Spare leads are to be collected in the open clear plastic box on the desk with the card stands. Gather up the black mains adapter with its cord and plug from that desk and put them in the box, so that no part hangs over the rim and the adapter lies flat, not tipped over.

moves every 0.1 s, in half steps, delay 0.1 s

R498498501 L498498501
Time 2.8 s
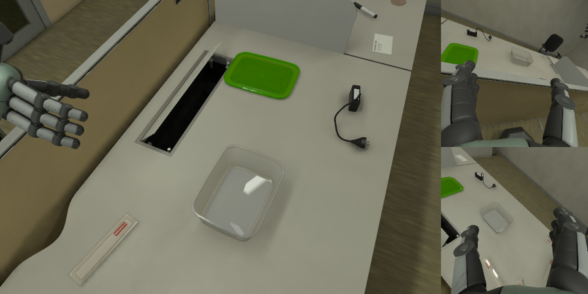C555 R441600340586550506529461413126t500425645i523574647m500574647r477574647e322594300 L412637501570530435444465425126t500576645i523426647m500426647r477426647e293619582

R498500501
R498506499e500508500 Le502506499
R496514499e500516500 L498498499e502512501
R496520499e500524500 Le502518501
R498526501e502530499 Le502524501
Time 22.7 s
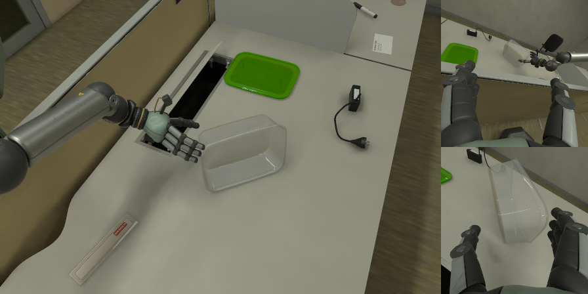C555 R480689390588547493510467406124t500428645i523570647m500570647r477570647e400621324 L412637501570530435444465425126t500576645i523426647m500426647r477426647e297637582

R532514487e492520488
R525510491e494520493
R513506494500498500500e498506499
R502500499
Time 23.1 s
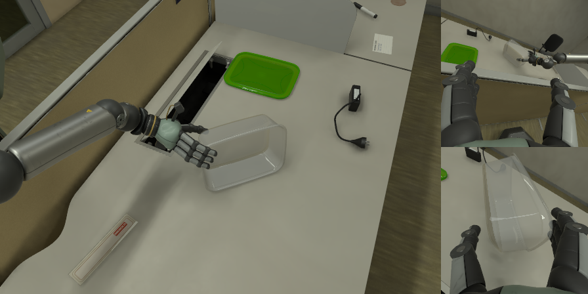C555 R488692387588547495513467406124t500428645i523570647m500570647r477570647e398624321 L412637501570530435444465425126t500576645i523426647m500426647r477426647e297636582

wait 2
Rt500502500i500498500m500499500r500499500
Rt500505500i500495500m500496500r500495500
Rm500496500
Rt500504500i500496500m500496500r500496500
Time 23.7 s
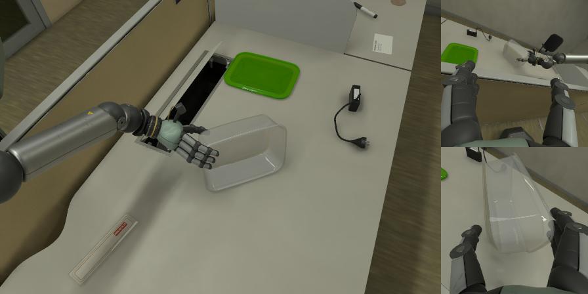C555 R488692387588547496514467406117t500432645i523566647m500566647r477566647e398624321 L412637501570530435444465425126t500576645i523426647m500426647r477426647e297636582

Rt500503500i500496500m500496500r500496500
Ri500496500m500496500r500496500
Rt500502500i500496500m500496500r500496500
Rt500503500i500496500m500496500r500496500
Rt500503500i500496500m500496500r500496500
Rt500503500i500496500m500496500r500496500
Rt500503500i500495500m500496500r500496500
Rt500504500i500495500m500496500r500496500
Ri500495500m500496500r500496500
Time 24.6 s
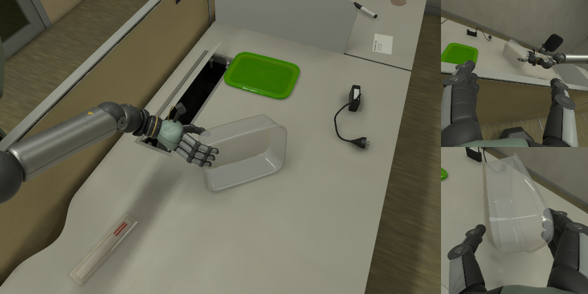C555 R488692387588547496514467406101t500438646i523556647m500557647r477557647e398624321 L412637501570530435444465425126t500576645i523426647m500426647r477426647e297636582

Rt500504499i500495500m500496500r500496500
Rt500504499i500495500m500496500r500496500
Ri500495500m500496500r500495500
Ri500495500m500496500r500495500
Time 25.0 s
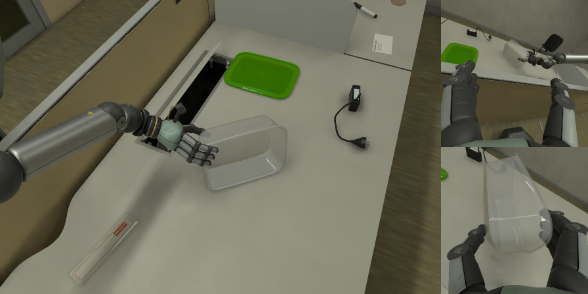C555 R488692387588547496514467406092t500443645i523551647m500553647r477552647e398624321 L412637501570530435444465425126t500576645i523426647m500426647r477426647e297636582

Rt500499500i500501500m500496500r500495500
Rm500500499r500495500
Rm500501500r500495500
Rr500495500
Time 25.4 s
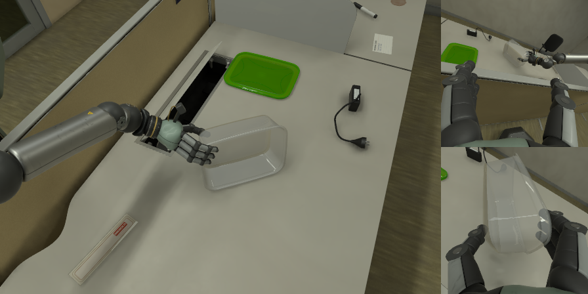C555 R488692387588547496514467406090t500442645i523550647m500550646r477546647e398624321 L412637501570530435444465425126t500576645i523426647m500426647r477426647e297636582

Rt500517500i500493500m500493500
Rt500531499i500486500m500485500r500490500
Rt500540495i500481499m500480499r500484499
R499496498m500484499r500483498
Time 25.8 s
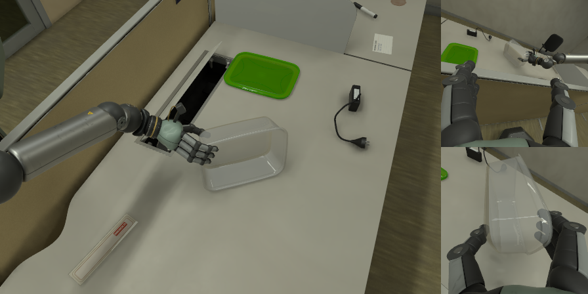C555 R488693387588547496514467406082t500446645i523546646m500546646r477544646e398624321 L412637501570530435444465425126t500576645i523426647m500426647r477426647e297636582

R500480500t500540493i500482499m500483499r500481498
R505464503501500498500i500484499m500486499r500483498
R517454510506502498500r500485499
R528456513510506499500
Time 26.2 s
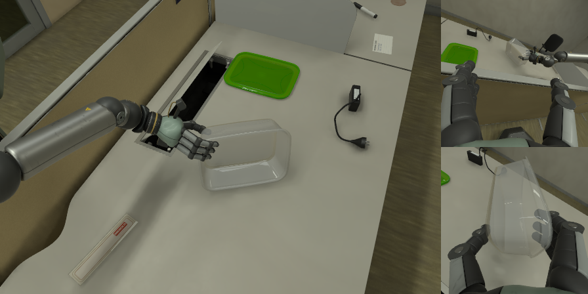C555 R489688387588547497513468406072t500450645i523542646m500539645r477538645e397623320 L412637501570530435444465425126t500576645i523426647m500426647r477426647e297636582

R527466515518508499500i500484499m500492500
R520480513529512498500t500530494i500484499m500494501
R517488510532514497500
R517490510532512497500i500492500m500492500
